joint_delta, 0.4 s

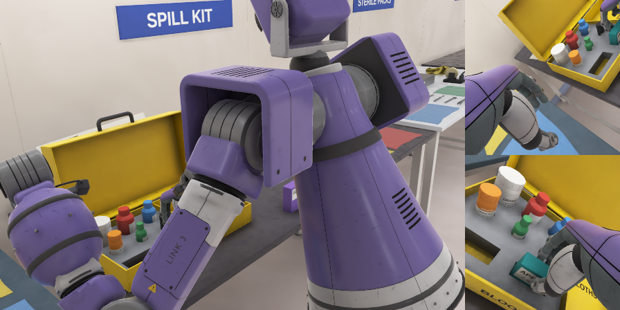R joints 75 22 -87 108 20 -86 85, 453 17 77, 1 0 -100, 100 2 1, 20, tips 15 29 125, 24 63 125, 6 63 125, -10 43 56. L joints 18 40 29 122 62 -96 -17, 385 360 203, 0 0 -100, -91 42 0, 50, tips 15 -14 124, 24 -79 125, 6 -80 125, -10 -40 66. Torso joints 483. Base. Camera -368 647 649, 65 -68 -35, -73 -68 -4

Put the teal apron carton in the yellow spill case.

R500500501501501498499501t500499500i500501500m500501500r500500500 L500500500500500500500499t500500500i500500500m500500500r500500500
